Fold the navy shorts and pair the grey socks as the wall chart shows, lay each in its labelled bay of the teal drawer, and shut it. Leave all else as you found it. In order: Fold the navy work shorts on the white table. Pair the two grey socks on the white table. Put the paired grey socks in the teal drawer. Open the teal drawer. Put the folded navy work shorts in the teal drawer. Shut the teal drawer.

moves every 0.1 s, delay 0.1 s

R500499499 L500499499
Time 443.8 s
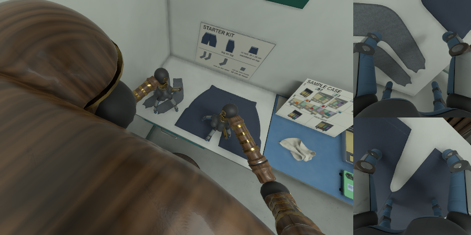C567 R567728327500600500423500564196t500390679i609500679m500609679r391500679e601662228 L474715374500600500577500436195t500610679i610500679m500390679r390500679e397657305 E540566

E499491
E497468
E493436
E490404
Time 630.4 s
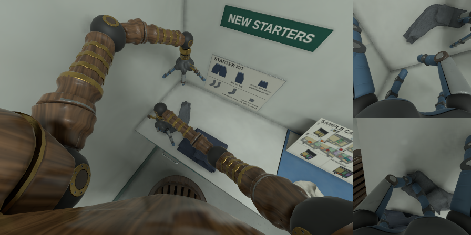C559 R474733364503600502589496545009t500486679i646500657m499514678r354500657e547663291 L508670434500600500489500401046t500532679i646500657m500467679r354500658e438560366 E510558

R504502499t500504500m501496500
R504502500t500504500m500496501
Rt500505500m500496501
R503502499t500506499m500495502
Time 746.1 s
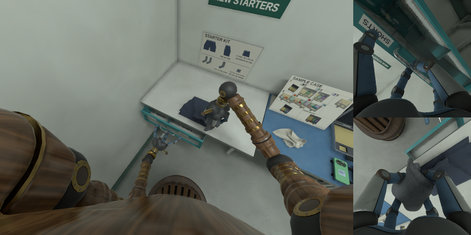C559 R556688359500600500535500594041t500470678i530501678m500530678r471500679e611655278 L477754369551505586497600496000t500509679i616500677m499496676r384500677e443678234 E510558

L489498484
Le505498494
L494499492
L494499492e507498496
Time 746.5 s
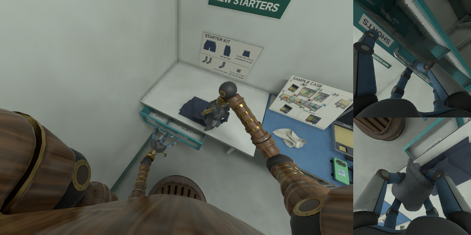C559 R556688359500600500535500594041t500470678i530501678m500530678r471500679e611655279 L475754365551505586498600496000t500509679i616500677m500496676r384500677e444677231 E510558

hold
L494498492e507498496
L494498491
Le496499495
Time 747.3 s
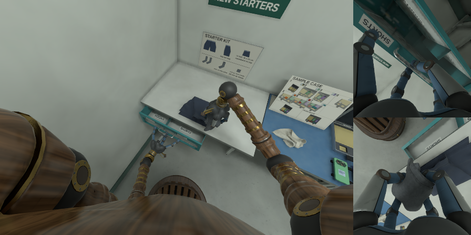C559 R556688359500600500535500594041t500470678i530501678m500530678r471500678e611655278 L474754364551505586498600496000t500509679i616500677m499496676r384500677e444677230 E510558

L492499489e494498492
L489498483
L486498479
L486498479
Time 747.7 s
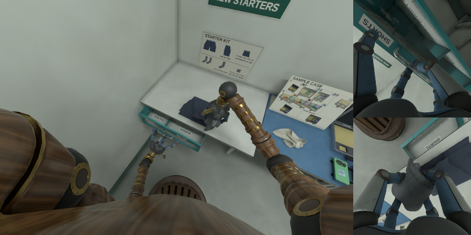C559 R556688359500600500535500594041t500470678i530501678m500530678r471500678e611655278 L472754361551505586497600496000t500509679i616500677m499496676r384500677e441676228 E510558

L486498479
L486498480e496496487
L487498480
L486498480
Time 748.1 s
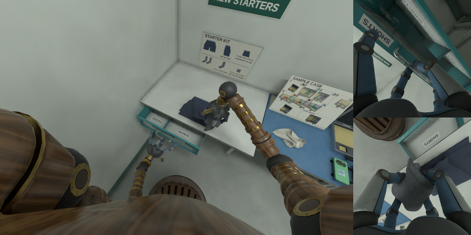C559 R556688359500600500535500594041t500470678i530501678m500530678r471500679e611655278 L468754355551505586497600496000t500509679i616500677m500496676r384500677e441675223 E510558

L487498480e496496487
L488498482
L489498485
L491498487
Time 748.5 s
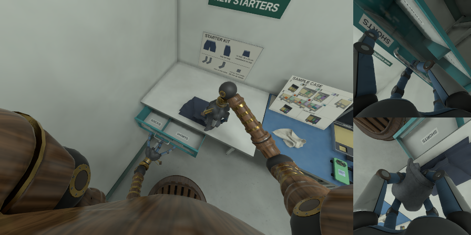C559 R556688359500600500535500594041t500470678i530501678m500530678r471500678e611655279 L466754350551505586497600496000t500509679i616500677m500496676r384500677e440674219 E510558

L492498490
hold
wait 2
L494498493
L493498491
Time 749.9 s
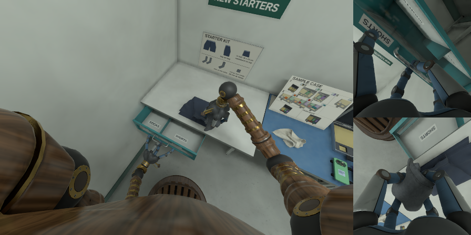C559 R556688359500600500535500594041t500470678i530501678m500530678r471500678e611655278 L462754344551505586498600496000t500509679i616500677m500496676r384500677e438673216 E510558

L492498489
L491498489
L491498489
L492498489
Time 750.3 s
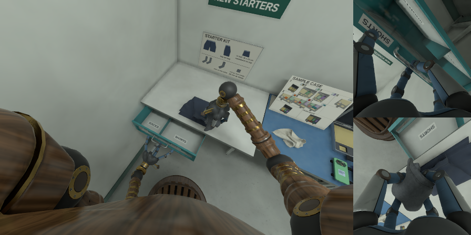C559 R556688359500600500535500594041t500470678i530501678m500530678r471500679e611655279 L461754342551505586498600496000t500509679i616500677m500496676r384500677e438672214 E510558

L492498489
L492498489
L491498488
L491498488
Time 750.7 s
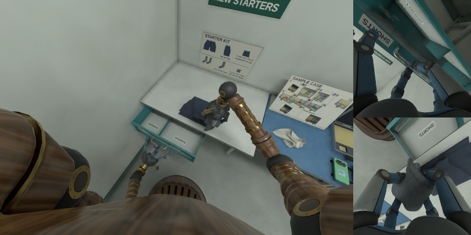C559 R556688359500600500535500594041t500470678i530501678m500530678r471500678e611655279 L460754340550505586498600496000t500509679i616500677m500496676r384500677e438671213 E510558

L492498489
L492498489
L492498489
L492498489
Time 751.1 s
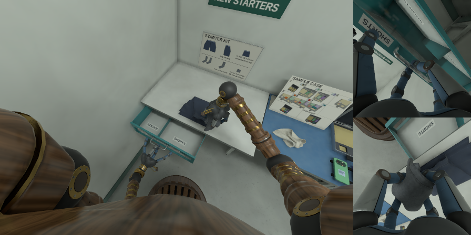C559 R556688359500600500535500594041t500470678i530501678m500530678r471500678e611655279 L459754337550505586498600496000t500509679i616500677m500496676r384500677e438671212 E510558

L492498489
L492498489
L492498488
L491498488
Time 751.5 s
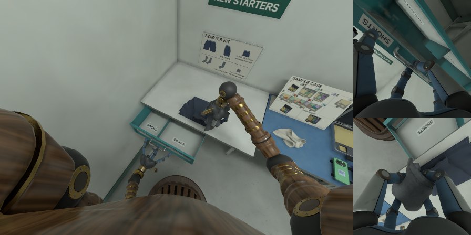C559 R556688359500600500535500594041t500470678i530501678m500530678r471500678e611655279 L458754336550505586498600496000t500509679i616500677m500496676r384500677e438670210 E510558

L492498488
L492498489
L492498489
L492498489
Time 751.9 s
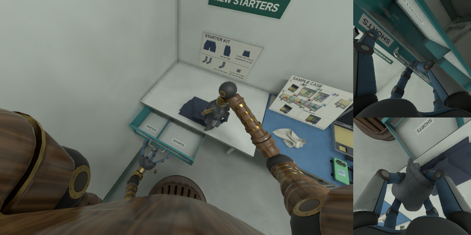C559 R556688359500600500535500594041t500470678i530501678m500530678r471500678e611655279 L456754333550505586498600496000t500509679i616500677m500496676r384500677e438670209 E510558

L492498489
L492498488
L492498488
L492498489e495497494
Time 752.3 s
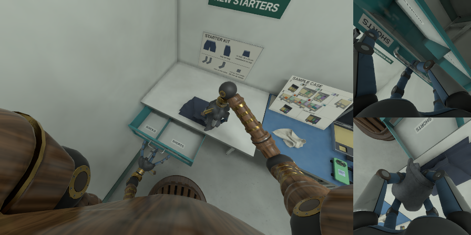C559 R556688359500600500535500594041t500470678i530501678m500530678r471500678e611655279 L455754331550505586498600496000t500509679i616500677m500496676r384500677e438669208 E510558

L492498489
L492498488
L492498488
L492498488
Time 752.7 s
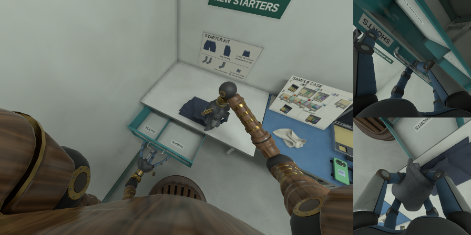C559 R556688359500600500535500594041t500470678i530501678m500530678r471500678e611655279 L454754329551505586498600496000t500509679i616500677m500496676r384500677e437669207 E510558

L492498488
L492498488
L492498489
L492498489
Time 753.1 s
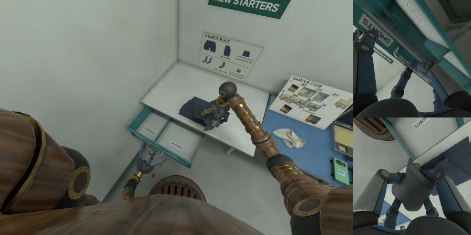C559 R556688359500600500535500594041t500470678i530501678m500530678r471500679e611655279 L453754327550505586498600496000t500509679i616500677m499496676r384500677e437668206 E510558

L492498488
L492498488
L492498488
L492498488
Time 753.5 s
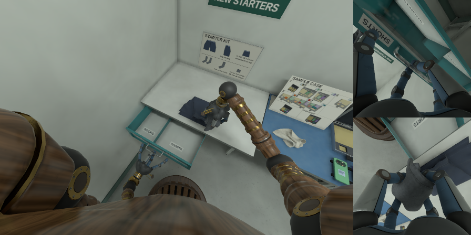C559 R556688359500600500535500594041t500470678i530501678m500530678r471500679e611655279 L451754325550505586498600496000t500509679i616500677m500496676r384500677e436668205 E510558

L492498488
L492498489
L492498489
L492498488
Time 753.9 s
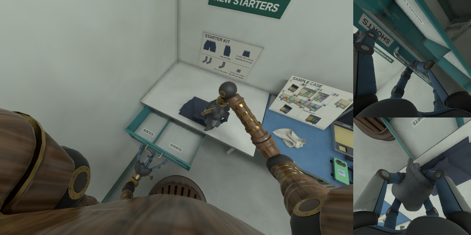C559 R556688359500600500535500594041t500470678i530501678m500530678r471500678e611655279 L450754323550505586498600496000t500509679i616500677m500496676r384500677e436667204 E510558

L492498488
L492498488
L492498488
L492498488
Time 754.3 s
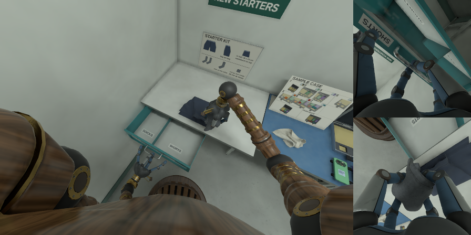C559 R556688359500600500535500594041t500470678i530501678m500530678r471500678e611655279 L449754320550505586498600496000t500509679i616500677m500496676r384500677e436667203 E510558

L492498488e496496493
L492498488e496496493
L492498488e498497494
L492498489e499497494
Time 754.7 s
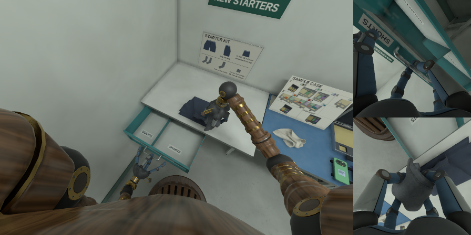C559 R556688359500600500535500594041t500470678i530501678m500530678r471500678e611655279 L448754318550505586498600496000t500509679i616500677m500496676r384500677e435666202 E510558

L492498489e498497494
L492498488e498496494
L492498488
L492498488
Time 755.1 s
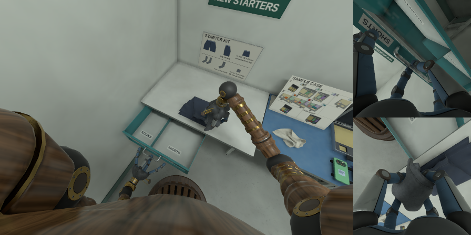C559 R556688359500600500535500594041t500470678i530501678m500530678r471500679e611654279 L447754316550505586498600496000t500509679i616500677m500496676r384500677e435666201 E510558

L492498488
L492498488
L492498488
L492498488
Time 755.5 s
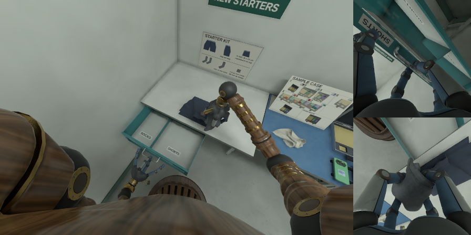C559 R556688359500600500535500594041t500470678i530501678m500530678r471500679e611655279 L445754314550505586498600496000t500509679i616500677m500496676r384500677e435665200 E510558

L492498488
L492498488
L492498488500499500500
L492498489
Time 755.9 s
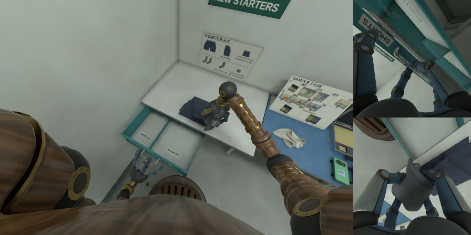C559 R556688359500600500535500594041t500470678i530501678m500530678r471500679e611655279 L444754312550505586498600496000t500509679i616500677m500496676r384500677e435665199 E510558

L493498489
L492498488
L492498488
L492498488
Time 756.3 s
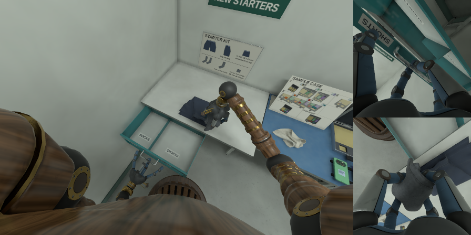C559 R556688359500600500535500594041t500470678i530501678m500530678r471500679e611655279 L443754310550505586498600496000t500509679i616500677m500496676r384500677e435664198 E510558

L492498488
L492498487
L492498488
L492498488e495496494
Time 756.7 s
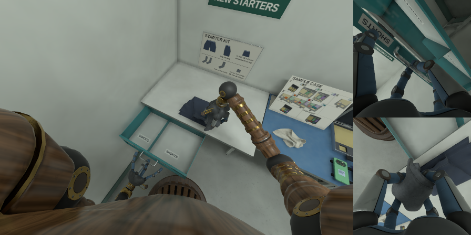C559 R556688359500600500535500594041t500470678i530501678m500530678r471500678e611655279 L442754308550505586498600496000t500509679i616500677m500496676r384500677e435664198 E510558

L493498489
hold
hold
hold
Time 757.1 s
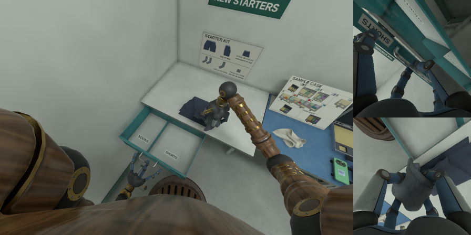C559 R556688359500600500535500594041t500470678i530501678m500530678r471500679e612655279 L441754306550505587498600496000t500509679i616500677m500496676r384500677e434663197 E510558

R496499500e502496505 Lt500484490i513500493m500517489r486500493
R491498500e504493509 L496498494t500500499i517500491m500496502r480500489
R486498501e506489513 L496499495t500504499i517500490m500492502r481500488
R482498502e507486517 L497499496t500504499i513500491m500491502r487500491
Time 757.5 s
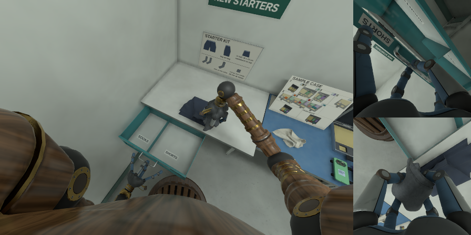C558 R554688360500600500535500594041t500470678i530501678m500530678r471500679e612653281 L440754306550505587498600496000t500512680i629500670m500494677r369500669e434663197 E510558

R478498503500501500500e505484520 Lt500505499i510500492m500490501r492500494
R475498504e502484523 Lt500509499i509500493m500488501r493500495
R473498505e500483524 L500500500t500512498m500489500r495500496
R473498505e499482524 Lt500507500i504500497m500492501r496500497
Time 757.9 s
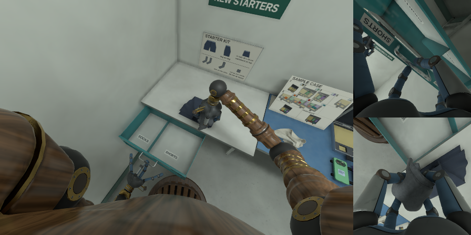C558 R544688362501600500536500593041t500470678i530501678m500530678r471500679e614646290 L440754305550505587498600496020t500521679i642500660m500481678r357500660e434663197 E510558

R473497505501501501500e498482524 Lt500502500i503500498r498500498
R473498504e496482524
R473498504500501501500e494481525 Lt500499500r498500498
R473498505e493480525
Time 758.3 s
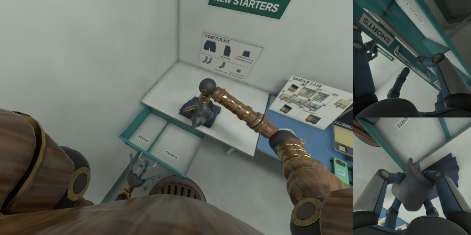C558 R532687365501600500537500593041t500470678i530501678m500530678r471500679e613638301 L440754305550505587498600496030t500526679i646500657m500476679r357500660e434663197 E510558

R474498506e491481524
R474498506e486487520 L499499499
R474499506500501501500e482495516 L498499496
R474499506 L496500493
